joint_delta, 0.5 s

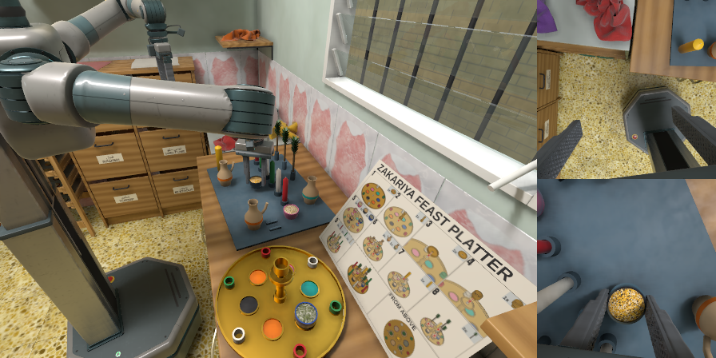R joints 86 38 -111 102 -99 68 22, 585 -205 48, 0 0 -100, -70 71 0, 51. L joints 113 47 -96 136 -71 87 -93, 416 197 325, 0 0 -100, 0 -100 0, 128. Torso joints 809. Base. Camera 204 -938 633, 42 70 -57, 86 -51 0

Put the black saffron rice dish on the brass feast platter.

R597608512653547567546490 L506499498499504499499500 T498 B500500500
